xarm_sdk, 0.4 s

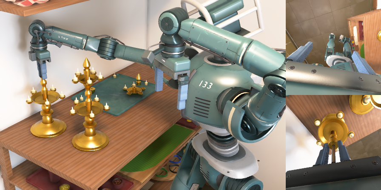R 515 -574 275, 0 1 -100, -16 99 1, 25. L 316 156 468, 0 0 -100, 0 -100 0, 110. Base. Camera 796 927 921, -41 -79 -45, -89 45 2
right.set_servo_cartesian([514.8, -573.8, 275.3, 179.7, -0.2, -170.9])
right.set_gripper_position(194)
left.set_servo_cartesian([316.1, 156.4, 468.3, 180.0, 0.0, 0.1])
left.set_gripper_position(850)
base.move(0.0, 0.0, 0.0)

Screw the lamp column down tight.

right.set_servo_cartesian([514.8, -573.8, 275.3, 179.6, -0.2, -171.1])
right.set_gripper_position(279)
left.set_servo_cartesian([316.2, 156.4, 468.3, 180.0, 0.0, 0.1])
